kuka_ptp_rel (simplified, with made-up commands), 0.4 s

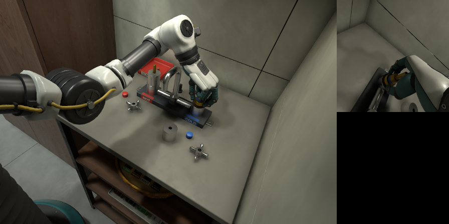R joints 53 13 49 -29 -95 79, 586 -462 80, 1 0 -100, -5 -100 0, 28, tips 14 25 124, 24 68 125, 6 68 126, -10 43 56, -22 42 51. Torso joints 353. Base. Camera 73 -540 500, 68 23 -70, 43 -90 11

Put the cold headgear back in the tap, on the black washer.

PTP_REL {A1 -12.20, A2 5.53, A3 22.60, A4 16.31, A5 8.95, A6 -33.29}
GRIP(36.1)
SET_thumb({thumb_x 0.2, thumb_y -4.0, thumb_z 0.1})
SET_index({index_x -0.6, index_y 3.7, index_z 0.1})
SET_middle({middle_x 0.1, middle_y 4.4, middle_z 0.5})
